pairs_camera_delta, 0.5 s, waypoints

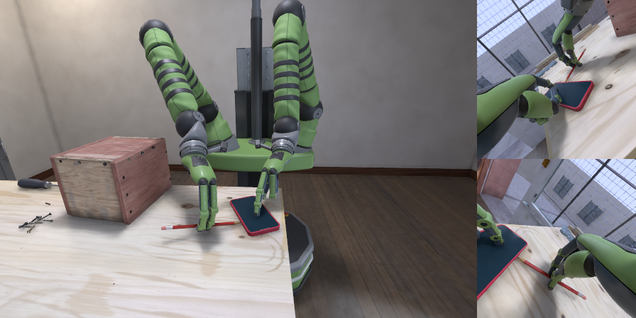R -77 142 519, -3 100 3, 34 3 -94, 4, tips 14 29 147, 23 48 144, 6 48 144. L 85 127 629, -5 100 0, 35 2 94, 0, tips 35 -91 108, 30 -120 143, 5 -30 68. Camera 329, -3 -94 -34

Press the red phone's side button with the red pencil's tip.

R: position x=+4 y=+0 z=+1 grip=-4 thumb thumb_x=+1 thumb_y=+11 thumb_z=+0 index index_x=-1 index_y=-6 index_z=-2 middle middle_x=+0 middle_y=-5 middle_z=-2 | L: position x=+1 y=+4 z=+3 rotation rx=+1.4 ry=+0.3 rz=-0.8 thumb thumb_x=+0 thumb_y=+0 thumb_z=+0 index index_x=+0 index_y=+9 index_z=+3 middle middle_x=+0 middle_y=+0 middle_z=+0
